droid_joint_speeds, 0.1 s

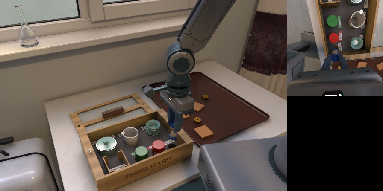R joints -18 25 34 136 -33 26 -29, 288 257 130, 0 0 -100, 95 33 0, 25. Torso joints 532. Base. Camera -236 413 594, 83 -10 -55, -12 -99 -1

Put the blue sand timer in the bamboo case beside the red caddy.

[-0.40, 0.31, -0.48, -0.01, -0.43, -0.34, 0.37, 0.85, 0.000, 0.000, 0.000, 0.00]
